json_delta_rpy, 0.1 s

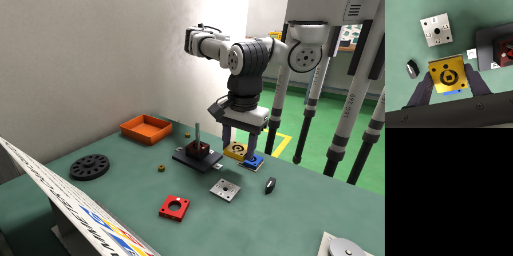R 631 163 83, -1 -1 -100, 39 -92 0, 55. Base. Camera 945 510 390, -41 -78 -47, -88 48 -1

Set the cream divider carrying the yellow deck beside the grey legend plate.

{"arm": {"position": {"x": -0.1, "y": 2.4, "z": -16.1}, "grip": 0.41}}
